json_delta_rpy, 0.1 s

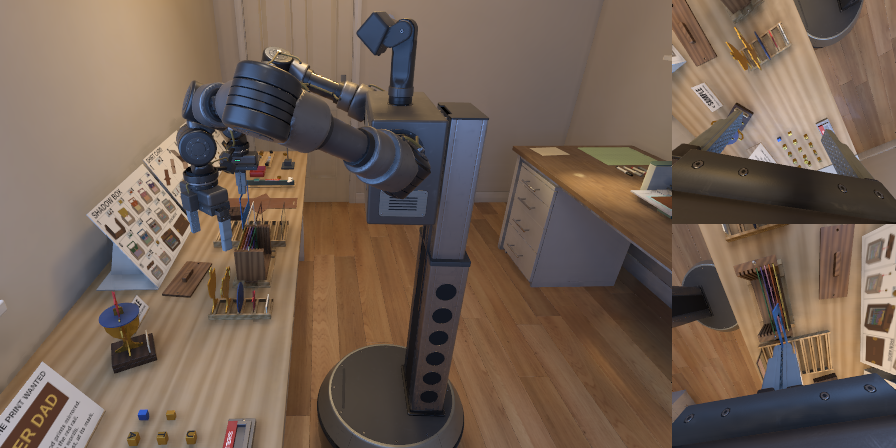R 518 -98 269, 0 0 -100, 100 6 0, 1. L 484 321 339, 0 0 -100, -77 63 1, 110. Base. Camera 187 1109 793, 2 -88 -47, -100 -3 1

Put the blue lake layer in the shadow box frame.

{"right": {"position": {"x": -9.7, "y": 16.5, "z": -0.2}, "grip": 0.00}}
